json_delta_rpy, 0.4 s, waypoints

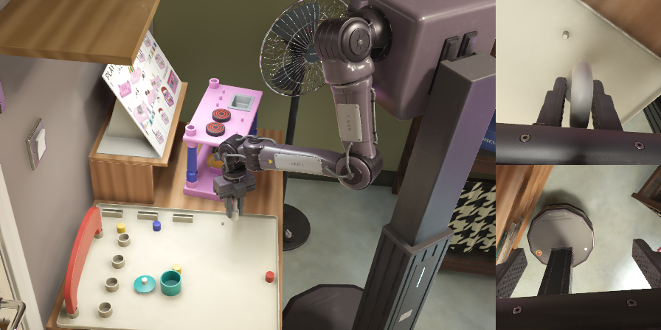R 410 -170 1220, 0 0 -100, 0 -100 0, 110. L 245 358 840, -15 2 -99, -10 -100 0, 24. Base. Camera -754 1027 1995, 64 -45 -63, -53 -85 7

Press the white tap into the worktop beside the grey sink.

{"right": {"position": {"x": -0.1, "y": -0.1, "z": 0.0}}, "left": {"position": {"x": 27.8, "y": -9.7, "z": 84.8}, "rotation": {"roll": 0.1, "pitch": 0.1, "yaw": -25.0}, "grip": 0.12}}
